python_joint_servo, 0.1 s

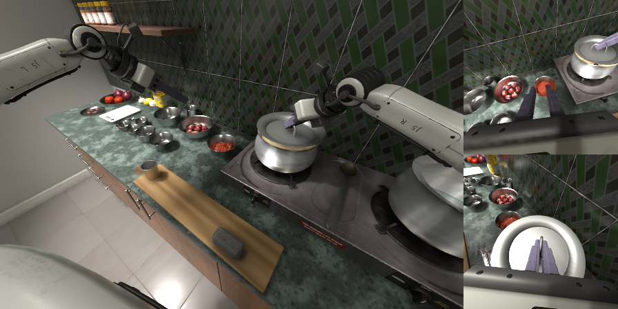R joints 88 12 -77 65 -109 57 17, 697 47 255, 55 44 -71, 62 -79 0, 7. L joints 114 77 -99 92 -78 56 -9, 595 414 329, 69 -28 -67, -37 -93 0, 27. Torso joints 399. Base. Head 23 40. Camera 148 33 548, 70 30 -64, 39 -92 0
right.servo_j([1.537, 0.211, -1.349, 1.138, -1.899, 0.993, 0.293])
right.gripper.move(0.007)
left.servo_j([1.991, 1.351, -1.730, 1.601, -1.358, 0.986, -0.150])
left.gripper.move(0.027)
torso.move(0.399)
base.move(0.000, 0.000, 0.000)
head.move(0.404, 0.701)

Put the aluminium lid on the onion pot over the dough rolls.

right.servo_j([1.532, 0.211, -1.351, 1.139, -1.903, 0.988, 0.295])
right.gripper.move(0.000)
